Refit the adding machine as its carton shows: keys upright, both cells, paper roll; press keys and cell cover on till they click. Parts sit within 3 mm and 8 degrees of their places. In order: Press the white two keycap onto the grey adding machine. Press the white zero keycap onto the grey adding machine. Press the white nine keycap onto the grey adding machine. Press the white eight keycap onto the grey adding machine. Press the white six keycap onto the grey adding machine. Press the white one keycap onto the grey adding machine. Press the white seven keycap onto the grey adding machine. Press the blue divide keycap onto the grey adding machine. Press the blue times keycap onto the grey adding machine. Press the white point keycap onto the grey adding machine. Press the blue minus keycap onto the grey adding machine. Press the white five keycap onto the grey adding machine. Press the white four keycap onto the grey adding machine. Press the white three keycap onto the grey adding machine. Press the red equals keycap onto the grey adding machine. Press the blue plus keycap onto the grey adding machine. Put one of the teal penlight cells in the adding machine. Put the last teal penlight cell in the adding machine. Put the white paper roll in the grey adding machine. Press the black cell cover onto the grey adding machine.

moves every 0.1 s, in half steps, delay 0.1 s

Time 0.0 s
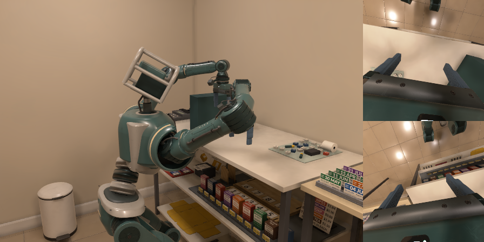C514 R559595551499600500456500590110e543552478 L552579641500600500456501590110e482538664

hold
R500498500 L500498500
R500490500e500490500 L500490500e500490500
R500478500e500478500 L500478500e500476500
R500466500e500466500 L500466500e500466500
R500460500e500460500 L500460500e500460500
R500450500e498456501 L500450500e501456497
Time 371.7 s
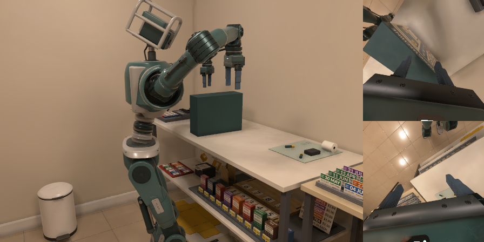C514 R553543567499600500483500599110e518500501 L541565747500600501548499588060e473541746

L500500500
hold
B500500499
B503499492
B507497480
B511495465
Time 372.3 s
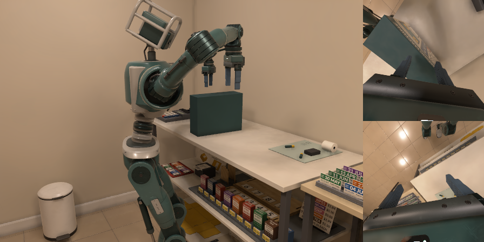C514 R553542567500600500484500599110e517500501 L542565746500600500548500588060e475541746

B515492452
B519490441
B522489433
B523489427
B523489425
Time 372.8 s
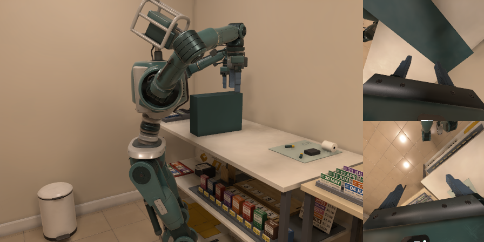C514 R552542547500600500502500600110e505500489 L575565725500600500563500578060e508541737

B523488427
B521489432
B519490439
B516492449
B512494461
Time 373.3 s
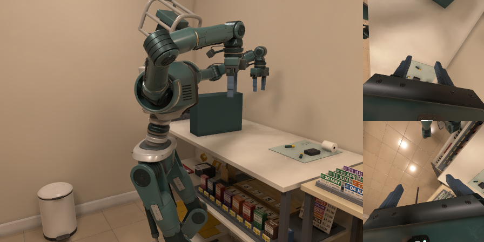C514 R545543520500600501528500596110e484500476 L613565686500600501581500559060e551541715

B508497476
B503499490
hold
hold
hold
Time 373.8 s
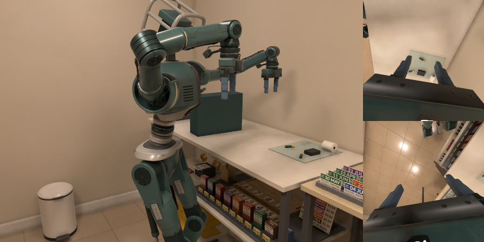C514 R541543512500600500535500594110e477500473 L622565673500600501585500552060e563541707

hold
hold
hold
L509516478500492500500
L520532452500484500500
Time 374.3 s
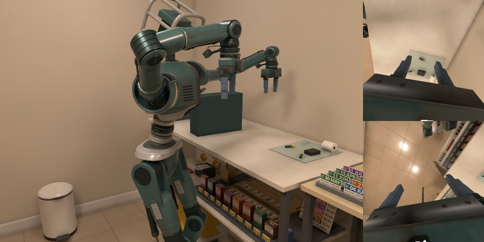C514 R541543513500600500535500594110e477500474 L622565673500600501585500552060e563541707

L530550427500482500500
L536560414500480500500
L537566406498480501500
L537568406497482499500
L537570408499482498500
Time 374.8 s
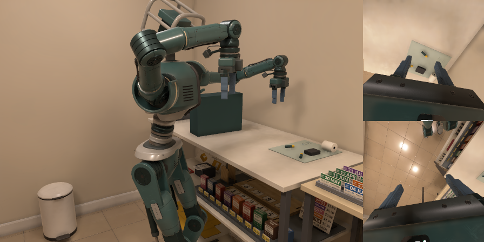C514 R541543512500600500535500594110e477500474 L631580651499600500575500567060e575547693

L537570408499480498500
L536570411500480500500
L536572411500482500500
L536578414499482498500
L533582418499482498500e524522421
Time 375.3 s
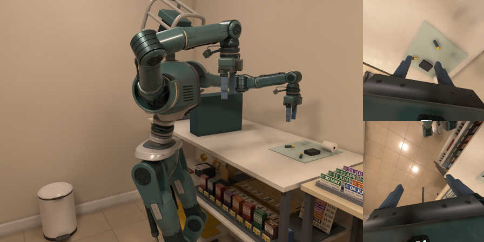C514 R541543513500600500535500594110e477500474 L640597630499600501563500578060e584554677

L531586426499480498500e518522423
L526586436499480498500e512532422
L517578459499482498500e503532444
L509558480499482498500
L505534497499486498500
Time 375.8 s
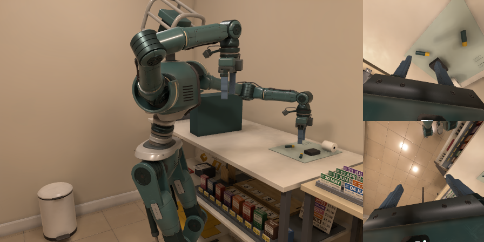C514 R541542512500600500535500594110e477500474 L647619612500600500549500587060e587561657

L502516499
L500504500500498500500
hold
hold
hold
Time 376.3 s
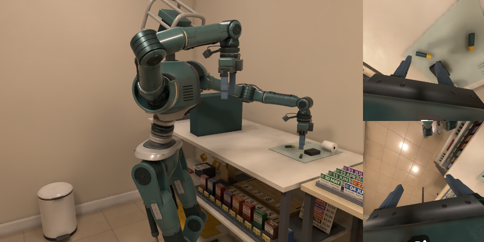C514 R541543512500600500535500594110e477500474 L647624611500600500543500590060e587563655

hold
hold
hold
L499500503
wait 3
L500520500
L500538500498502501500
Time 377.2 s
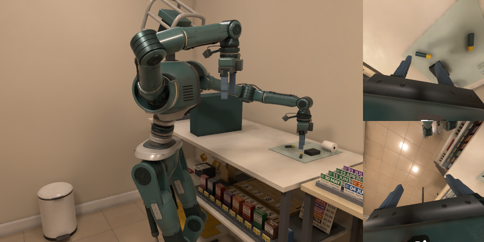C514 R541543512500600500535500594110e477500474 L647624611500600500543500590060e587564656

L500542500
L502534499
L500528500
L500520500
L500512500
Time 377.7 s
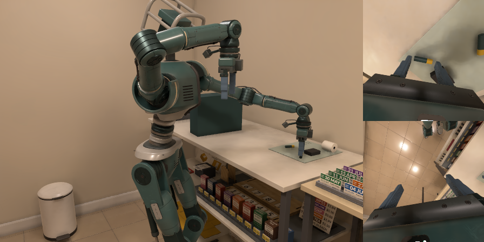C514 R541543512500600500535500594110e477500474 L647634612500600499544501590060e586567653

hold
L500502500
L500500500500500500480
hold
hold
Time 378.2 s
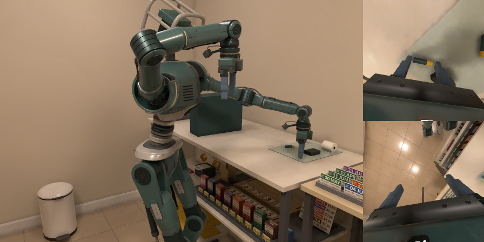C514 R541543512500600500535500594110e477500474 L647635612500600499544501590057e586567653

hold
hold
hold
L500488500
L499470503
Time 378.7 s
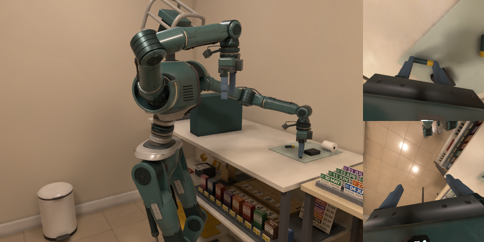C514 R541543512500600500535500594110e477500474 L647634612500600500544501590048e586567653

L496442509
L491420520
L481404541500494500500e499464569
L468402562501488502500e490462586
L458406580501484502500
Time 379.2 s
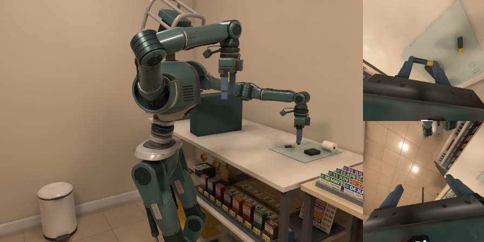C514 R541543512500600500535500594110e477500474 L644615618501600500541500591049e586562663

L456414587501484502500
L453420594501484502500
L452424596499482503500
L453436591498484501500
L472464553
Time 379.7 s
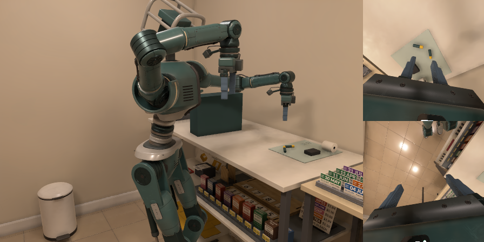C514 R541543512500600500535500594110e477500474 L632593641500600500527500596040e578554688

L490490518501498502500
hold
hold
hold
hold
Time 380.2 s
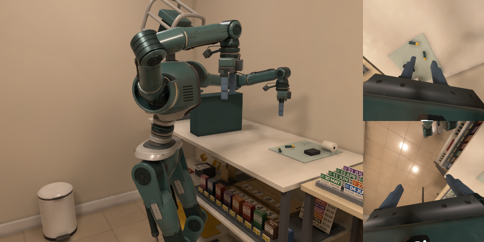C514 R541543512500600500535500594110e477500474 L630591646500600500525500597040e574552694

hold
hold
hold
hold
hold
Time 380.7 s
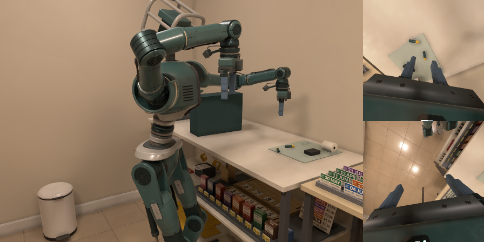C514 R541543513500600500535500594110e477500474 L630591646500600500525500597040e574552694

hold
hold
L515524502500528500520
L531552504500556500500
L543576504500576500500
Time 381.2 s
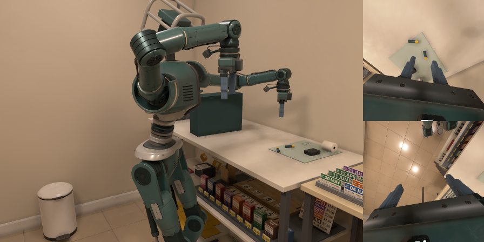C514 R541542512500600500535500594110e477500474 L632594646500600500537500593046e575552693

L550588504502588499500
L550594504501594497500
L544594506501594497500
L530580502501584497500
L514562500502570499500
